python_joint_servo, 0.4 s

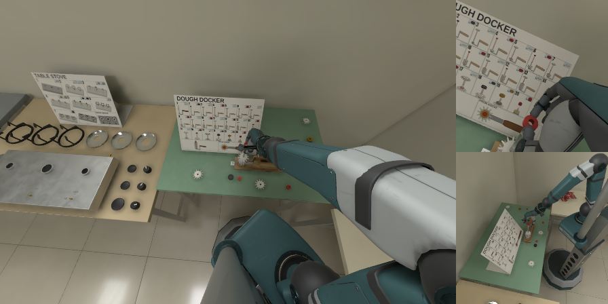R joints -62 7 135 -3 30, 255 423 198, -20 25 -95, 78 62 0, 9, tips 18 29 106, 18 62 108, 7 44 66. Torso joints 691. Base. Head 50 62. Camera -18 222 763, 30 36 -88, 76 -65 0
arm.servo_j([-1.076, 0.126, 2.349, -0.047, 0.519])
arm.gripper.move(0.009)
arm.move_thumb(0.018, 0.029, 0.106)
arm.move_index(0.018, 0.062, 0.108)
arm.move_middle(0.007, 0.044, 0.066)
torso.move(0.691)
base.move(0.000, 0.000, 0.000)
head.move(0.865, 1.084)

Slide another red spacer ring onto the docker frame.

arm.servo_j([-1.076, 0.191, 2.367, -0.133, 0.520])
arm.gripper.move(0.006)
arm.move_thumb(0.017, 0.030, 0.106)
arm.move_index(0.019, 0.058, 0.106)
